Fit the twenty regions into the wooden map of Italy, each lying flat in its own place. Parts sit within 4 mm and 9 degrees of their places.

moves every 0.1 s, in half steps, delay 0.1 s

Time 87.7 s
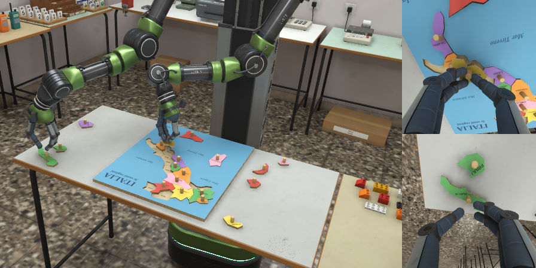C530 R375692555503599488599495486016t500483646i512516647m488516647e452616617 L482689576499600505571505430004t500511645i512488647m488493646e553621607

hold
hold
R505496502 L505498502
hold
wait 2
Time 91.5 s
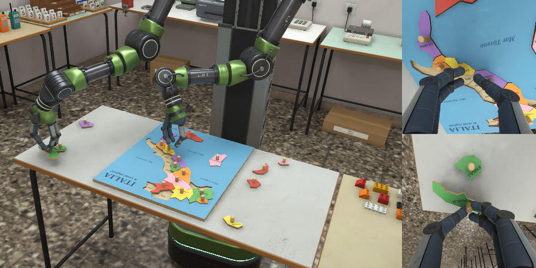C530 R378692556503599488599495485003t500489646i512512647m488506646e455618619 L489691573497600503572504431015t500517646i512484646m488484647e560624607

R620474533501510497500 L605490445
R634484538501512497500 L606492444497500499500
R642488540501512497500 L606492444
R642492540501512497500 L605494442
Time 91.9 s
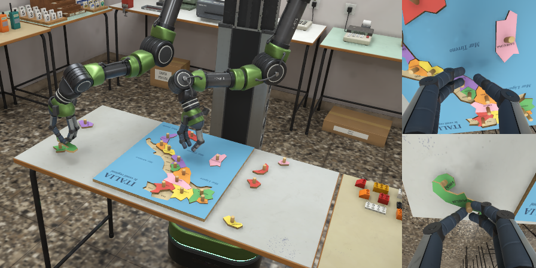C530 R398687561503599488598494479003t500489646i512512647m488506646e472627631 L507690563498600502572503431015t500517646i512484646m488484647e576629609

R643494540500512496500 L605496442
R643496540500512496500 L604500443
R643498540500512496500 L604502443497500499500
R644500541501512497500 L605502442496498497500
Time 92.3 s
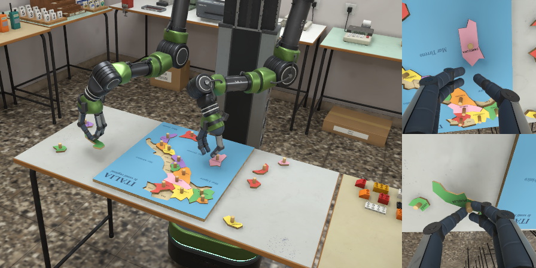C530 R421686568504599488596493472003t500489646i512512647m488506646e484631643 L524689553498600502572503431015t500517646i512484646m488484647e586631611

R643504542501512497500 L606504444
R643506542501512497500 L606506444
R642508540500512496500 L605508445
R635510539502510495500 L599510448
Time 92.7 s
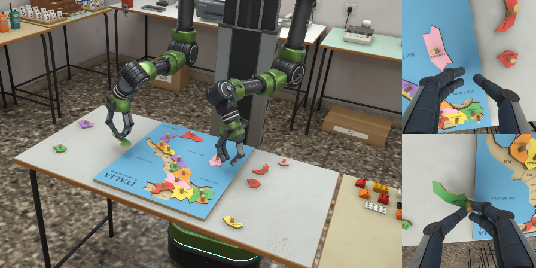C530 R441686574504599488594492466003t500489646i512512647m488506646e491632653 L539690545499600501573502432015t500517646i512484646m488484647e591632614

R624510536502510495500 L590508452497500499500
R601510529501508497500 L574508460
R577508521501506497500 L557506470
R549506514 L537504480
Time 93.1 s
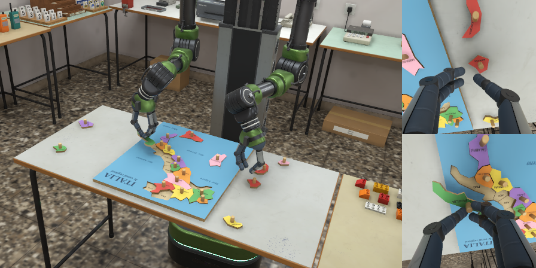C530 R463688580504599488591491461003t500489646i512512647m488506646e493631665 L555692536499600501573501432015t500517646i512484646m488484647e594632617

R527504509501502497500
L508500498499500498500
hold
hold
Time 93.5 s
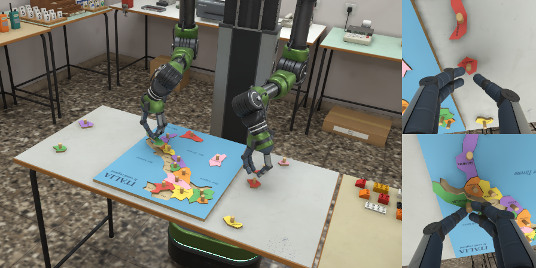C530 R468689581505599489591491459003t500489646i512512647m488506646e492631666 L558692534500600500573501432015t500517646i512484646m488484647e595632617

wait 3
R500500500
L498500501
hold
hold
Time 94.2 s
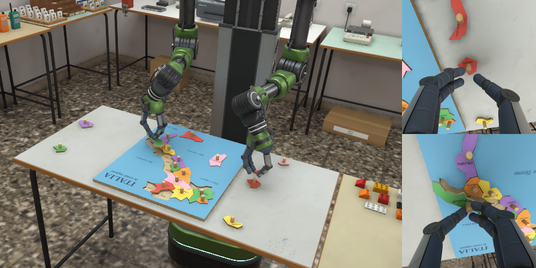C530 R468689581505599489591490459003t500489646i512512647m488506646e492631666 L558692534500600500573500432015t500517646i512484646m488484647e595632617

L501498502
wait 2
R501516502499502503500 L501510502
R500536500500502504500 L501522502
R500548500 L501530502
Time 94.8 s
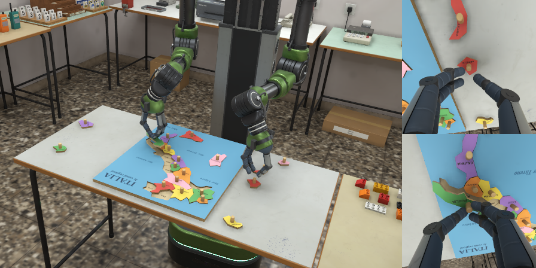C530 R468689581505599488591491459003t500489646i512512647m488506646e492631666 L558692534500600500573500432015t500517646i512484646m488484647e594632617

R500546500499500503500 L501532502
R501534502 L501530502
R501522502 L501526502
R501512502 L501520502
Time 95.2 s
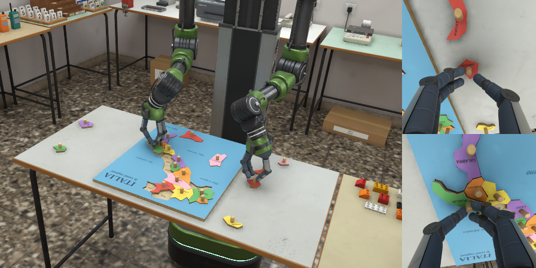C530 R467697581503599488591492459003t500489646i512512647m488506646e492631665 L558698534500600500573500432015t500517646i512484646m488484647e594632616

R501508502 L501512502
hold
L500502500
hold
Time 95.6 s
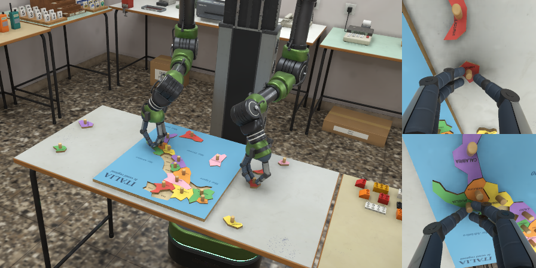C530 R467699581503599488591492459003t500489646i512512647m488506646e492631665 L558700534500600500573500432015t500517646i512484646m488484647e594632616

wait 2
Rt500502499i500497499 Lt500496500i500503500m500504500
Rt500501500i500499500 Lt500495500i500504500m500505500
Rt500499500i500501500m500501500 Lt500495500m500505500
Rt500498500i500502500m500503500 Lt500495500i500504500m500505500
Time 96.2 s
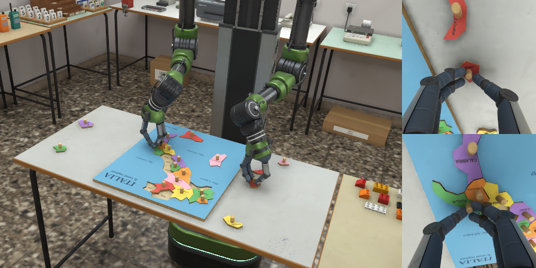C530 R467699581503599488591492459003t500489646i512512647m488506646e492631665 L558701534500600500573500432009t500513646i512487646m488488647e594632616

Rt500496500i500503500m500504500 Lt500497500i500501500m500505500
Rt500495500i500504500m500505500 Lt500501500i500499500m500505500
Rt500495500m500507501 Lt500498499i500502499m500501499
Rt500497500i500501500 Lt500496499i500503499m500500499
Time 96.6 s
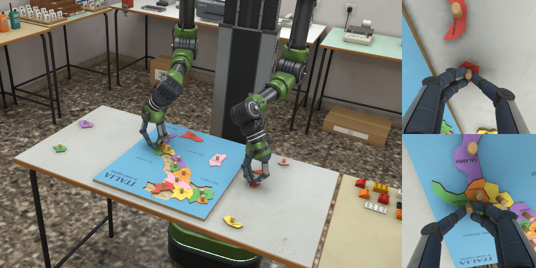C530 R467699581503599488591492459010t500485646i512515647m488510646e492631665 L558701534500600500573500432005t500511646i512487647m488493647e594632616

Lt500496499m500500499
Ri500499499m500502500
R501494502 L501496502t500498499
R501476502 L501478502
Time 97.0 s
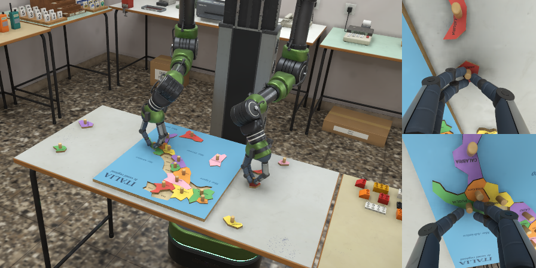C530 R467699581503599488591492459016t500483646i512516647m488515647e492631665 L558701534500600500573500432003t500510646i512487647m488493646e594632616

R499456503 L499458503
R488454508 L489444505
R474466515 L475442512
R450478529503498501500 L451448519500498500500
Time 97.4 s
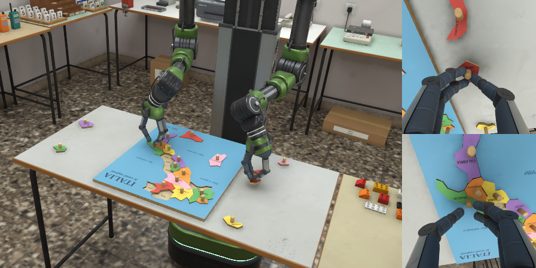C530 R467694581503599488591492459016t500483646i512516646m488516646e492631666 L558696534500600500573500432003t500510645i512487647m488493646e594632616

R426484540 L425458525501496502500
R402486554505496502500 L402470532503494501500
R386486564505496502500 L383480539503494501500
R376488569506494504500 L374486543504492500500
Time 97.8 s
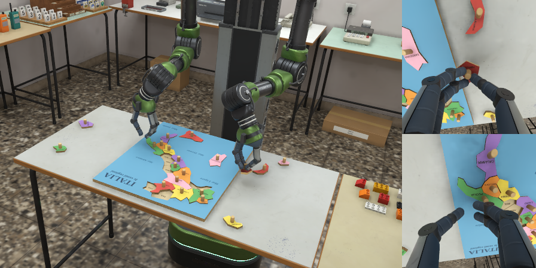C530 R457691586503599489591493460016t500483646i512516646m488516646e495630668 L547688537499600500574501433003t500510645i512487647m488493646e592632614

R372490571506494504500 L371490545
R370494572506494504500 L371494545504492503500
R368498572506494504500 L369496546504492503500
R368500572507494505500 L369500546504492503500
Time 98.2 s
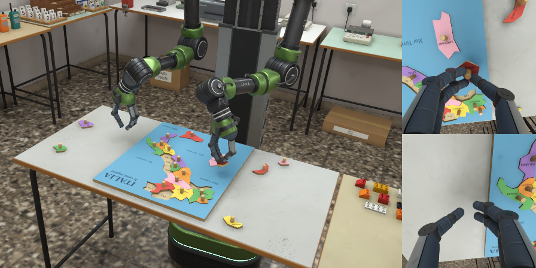C530 R436689597503600493593494462016t500483646i512516646m488516646e499630666 L527687544500600502577501436003t500510645i512487647m488493646e582630607

R368502572507494505500 L368502544504494500500
R370506572506494504500 L371506545504494500500
R370508572506494504500 L372508544504494503500
R381510566 L382508541504492503500
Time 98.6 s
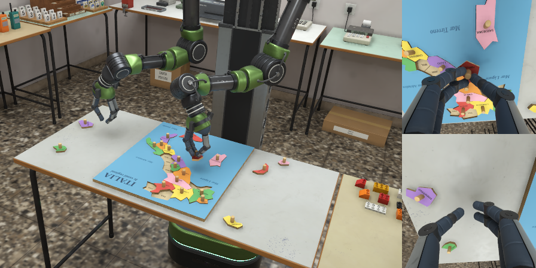C530 R415690609502600496594497465016t500483646i512516646m488516646e498631659 L505687551499600504579503439003t500510645i512487647m488493646e567626602

R395510559504496505500 L398508536
R420508545504496505500 L420506528
R442504532 L443506521501498502500
R469502519 L470502512501498502500
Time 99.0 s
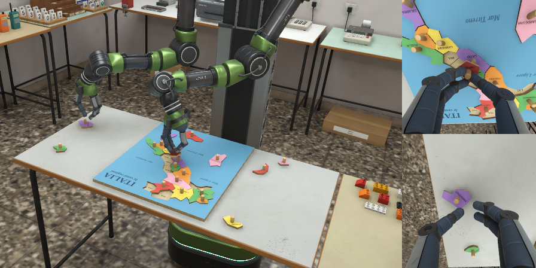C530 R397692619501600499595499468016t500483646i512516646m488516646e490632653 L487689557499600505581504442003t500510645i512487647m488493646e552619599

L487500506
R497498504
hold
hold
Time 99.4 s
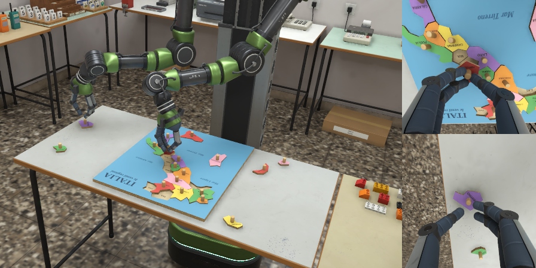C530 R393692621500600500595500468016t500483646i512516646m488516646e488632652 L483689558498600505582505442003t500510645i512487647m488493646e548617598

hold
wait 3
R504498500 L504500500
hold
hold
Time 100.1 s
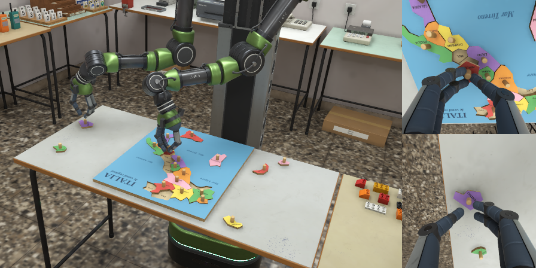C530 R393692621500600500595500468016t500483646i512516646m488516646e488632652 L483689558498600505582505442003t500510645i512487647m488493646e548617598

L503498501
Li500504498
hold
R501502502 L504508503
R501514502 L505524502501498502500
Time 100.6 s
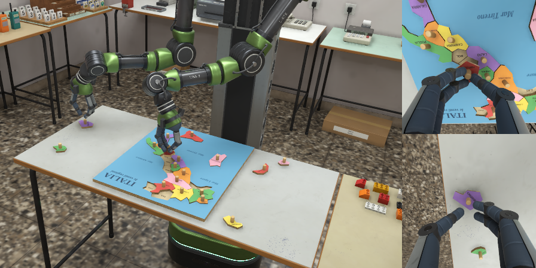C530 R393692621500600500595500468016t500483646i512516646m488516646e488632652 L483689558498600505582505442003t500510645i512487646m488493646e548617598

R501524502 L505540502
R503532501 L505546502502498504500
R503530501 L504540503
R503528501 L503528501501500502500
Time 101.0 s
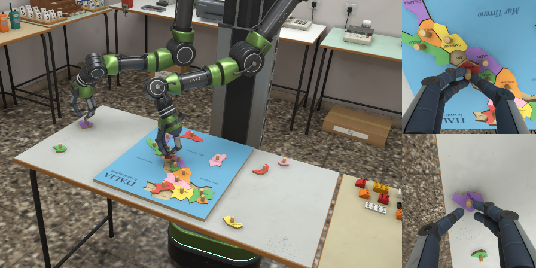C530 R393696621500600500595500468016t500483646i512516646m488516646e488632652 L483695558497600506582506443003t500510645i512487646m488493646e548616598

R504520503 L503516501500502500500
R503516501 L500508500
L501504502
R503504501
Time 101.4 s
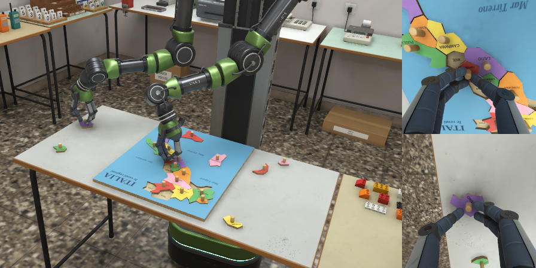C530 R393700621500600500595500469016t500483646i512516646m488516646e487632652 L483699558497600506582506443003t500510645i512487646m488493646e547616597

L503500501
hold
hold
Rt500505499i500496500m500496500 Lt500499500i500503500
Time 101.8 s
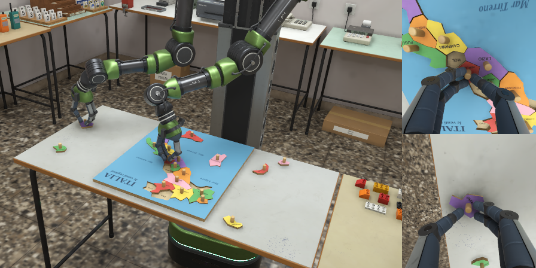C530 R393701621500600500595500468016t500483646i512516646m488516646e487632652 L483699558497600506582506442003t500510645i512487646m488493646e547616597

Rt500506499 Li500501500
Rt500506500i500496500m500495500 Lt500501500i500499500m500499500
Rt500504500i500495500m500495500 Lt500502500i500498500m500497500
Rt500499500i500500501m500495500 Lt500504500i500497500m500496500
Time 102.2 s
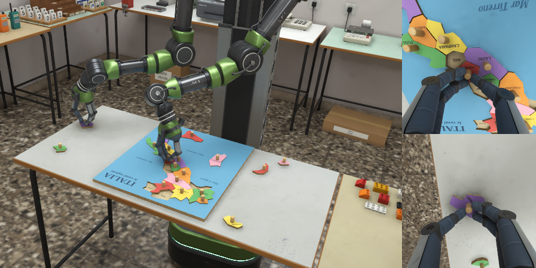C530 R393701621500600500595500468008t500488645i512512647m488512646e487632652 L483699558497600506582506442004t500510646i512486647m488493646e547616597

Rt500499500i500501500m500495500 Lt500505500i500496500m500495500
Ri500500499m500495500 Lt500505500i500498500m500494501
Rt500504499i500496498m500499499 Li500501500
R501494502i500496499 L503494501
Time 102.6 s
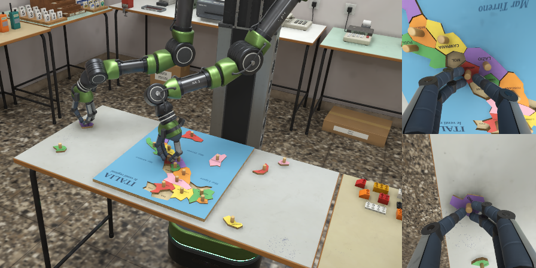C530 R393701621500600500595500468005t500487646i512512647m488506647e487632652 L483699558497600506582506442014t500516646i512483647m488487646e547616597

R501476502 L503476501m500498500
R502456499t500502499i500496499 L504456503
R511442490500498500500 L512454503
R521442479500496500500 L524466504
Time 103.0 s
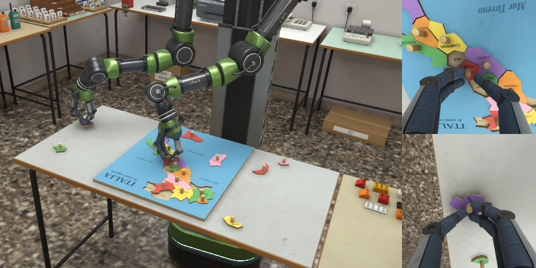C530 R393697621500600500595500468003t500489645i512512647m488506646e488632652 L483695558497600506582506442016t500517646i512484647m488485646e549617598

R539450457502492499500 L545480505
R555462435502488499500 L563486507
R572474414502482499500 L585488510497502499500
R583482400499480498500 L601490511
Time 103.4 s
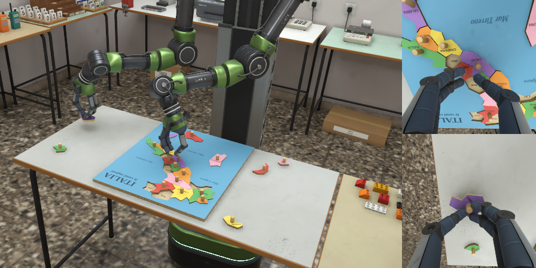C530 R399689613500600501596500473003t500489645i512512647m488507646e490632653 L490692559497600506581506442016t500517646i512484647m488484646e558622601

R592486391499478498500 L608490512
R595490388499478498500 L611492513
R595492388501478497500 L611492513499502498500
R594492386501478497500 L612494510
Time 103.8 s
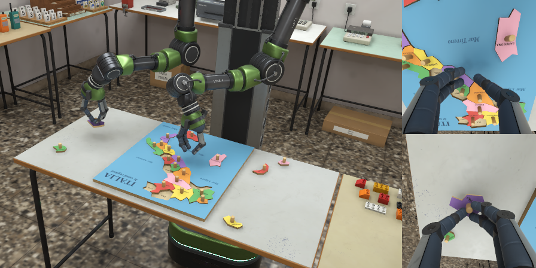C530 R411687598500600501599500483003t500489645i512512647m488507646e491632654 L505690561497600505581506442016t500517646i512484647m488484646e570628606

R594494386501478497500 L612494510497502499500
R595494385499478498500 L613496512497502499500
R596496387499478498500 L611496513
R595496388499478498500 L611498513496502497500
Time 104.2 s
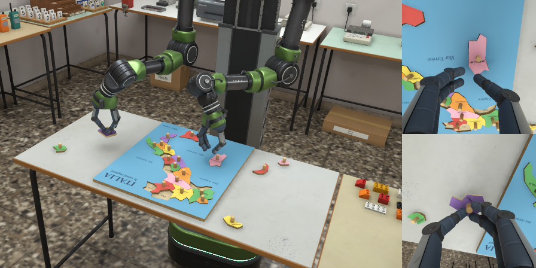C530 R426687580501600502600499496003t500489645i512512647m488507646e489632651 L523689562497600504580505441016t500517646i512484647m488484646e586631612

R595498388501478497500 L611498513
R594498386501478497500 L611500513
R594500386501478497500 L611500513
R594500386499478498500 L611502513499502498500
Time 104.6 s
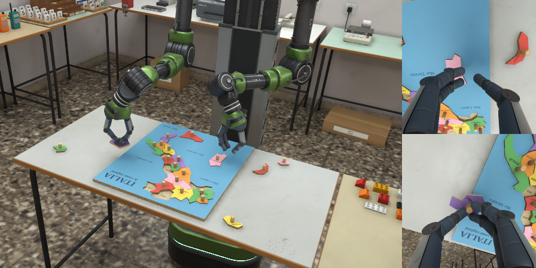C530 R443686559501600503600498510003t500489645i512512647m488507646e487631639 L543689564498600503580503440016t500517646i512484647m488484646e603631623

R595502388498478496500 L611502513497502499500
R595502388498478496500 L611504513
R595502388498478496500 L611504513496502497500
R594504386501478497500 L611506513
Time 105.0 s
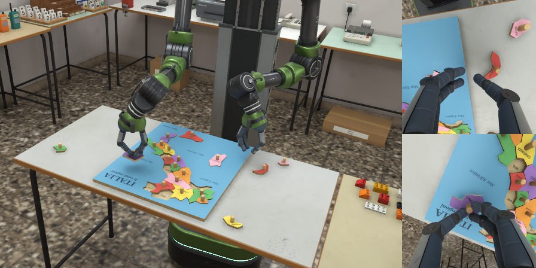C530 R456687542502600503598497520003t500489645i512512647m488507646e487629629 L559690566498600502579503439016t500517646i512484647m488484646e611629631

R594506386501478497500 L609506514
R593506389501478497500 L606508513497502499500
R585506399499480498500 L599508512
R575504411499482498500 L588508511
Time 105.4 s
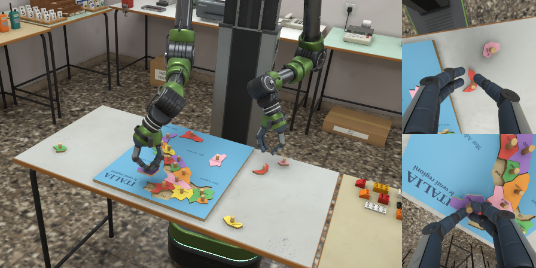C530 R473688521503600505594496534003t500489645i512512647m488507646e491620609 L579691568499600501579502438016t500517646i512484647m488484646e617624648

R558504432499486498500 L570506511497500499500
R541502451499490498500 L549504510
R523500473 L527502505
L512500503
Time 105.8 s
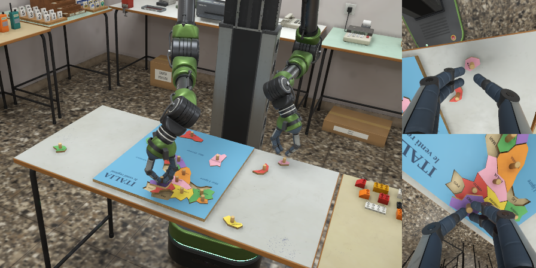C530 R483689510503600505591495541003t500489645i512512647m488507646e493614599 L590692569499600500579501438016t500517646i512484647m488484646e614621656

R503498496 L504498503499500498500
L501498502
hold
hold
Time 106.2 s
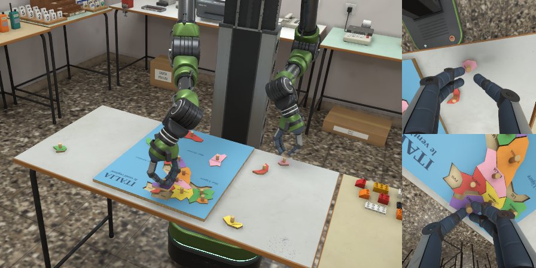C530 R484689509503600505591495541003t500489645i512512647m488507646e494614598 L591692569500600500579500438016t500517646i512484647m488484646e614621657

hold
hold
R497500504 L496500502
hold
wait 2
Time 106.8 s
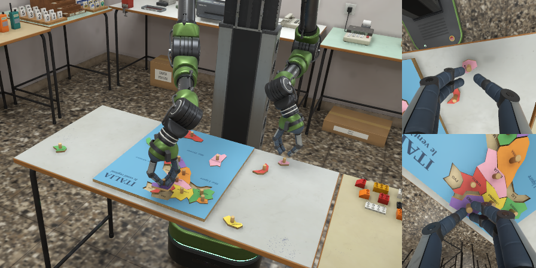C530 R483689509503600505591495541003t500489645i512512647m488507646e493614598 L590692569500600500579500438016t500517646i512484647m488484646e614621656

R499498503
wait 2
R499516503498496501500 L498510501
R501534502498494501500 L498520501
R501548502 L498530501
R501546502 L501532502
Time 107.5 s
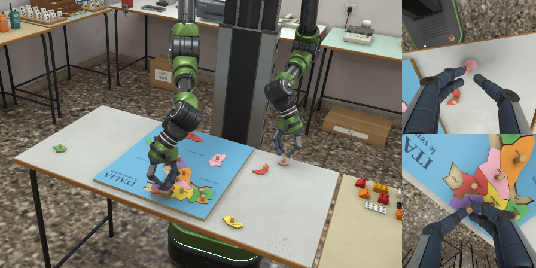C530 R483694509503600504590496543003t500489645i512512647m488507646e494613597 L590695569500600500579500438016t500517646i512484647m488484646e614622656

R501534502498500501500 L501530502
R501522502 L501526502
R501512502 L499520503
R499506503 L499514503
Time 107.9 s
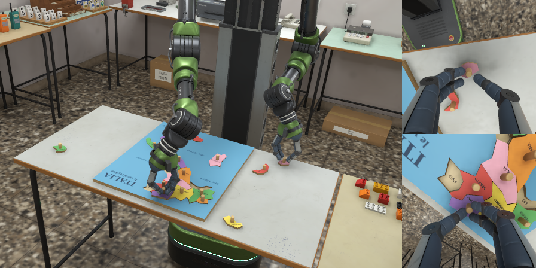C530 R484698509502600504590496543003t500489645i512512647m488507646e494612596 L590699569500600500579500438016t500517646i512484647m488484646e614622655

R499504503
hold
hold
hold
Rt500501500i500497499 Lt500496500i500504500m500504500
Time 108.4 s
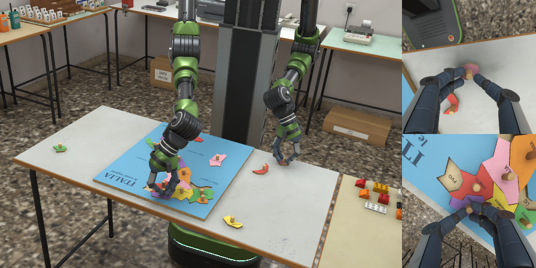C530 R484699509502600504590496543003t500489645i512512647m488507646e494612595 L590701569500600500579500438016t500517646i512484647m488484646e614622655

Rt500501500i500499500 Lt500495500i500505500
Rt500499500i500501500m500501500 Lt500495500i500505500m500504500
Rt500498500i500502500m500503500 Lt500495500i500506500m500505500
Rt500496500i500504500m500504500 Lt500499500i500501500
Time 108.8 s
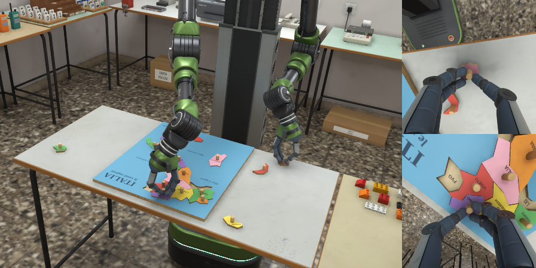C530 R484699509502600504590496543005t500488645i512513647m488507646e494612595 L590701569500600500579500438007t500513646i512488647m488488646e614622655

Rt500496500i500504500m500504500 Lm500505500
Ri500502500m500506501 Lm500505500
Lt500497499i500503499m500500499
R499494503t500499500m500504501 L501496502t500496498i500504498m500500499
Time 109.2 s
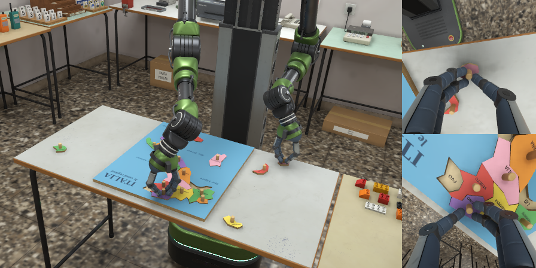C530 R484699509502600504590496543013t500484645i512516647m488512646e494612595 L590700569500600500579500438005t500512646i512488647m488494647e614622655

R499474503 L501478502
R497456504 L498458501t500497499i500504499
R488452508m500501500 L487444502
R476462518 L473442500
